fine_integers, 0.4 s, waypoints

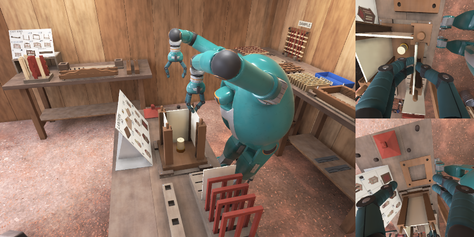R 357 -280 290, 0 1 -100, -99 15 0, 73, tips 0 -46 146, 12 45 146, -12 45 146. L 331 59 235, 6 4 -100, -100 -1 -6, 0, tips 0 8 144, 12 -6 146, -12 -6 147. Base. Camera 599 964 766, -17 -83 -53, -98 20 -1
35690,-28028,29037,-20429,23842,117,7323,0,-4564,14557,1151,4460,14625,-1151,4480,14619,33141,5860,23464,-21816,21608,-250,0,0,823,14424,1151,-625,14582,-1152,-618,14655,0,0,0

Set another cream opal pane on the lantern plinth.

35674,-28039,29209,-20275,23936,99,7371,0,-4588,14506,1151,4495,14626,-1152,4517,14590,33141,5860,21064,-21729,21741,-289,0,0,-1877,12824,1152,1663,13285,-1151,2083,13054,0,-5,-2
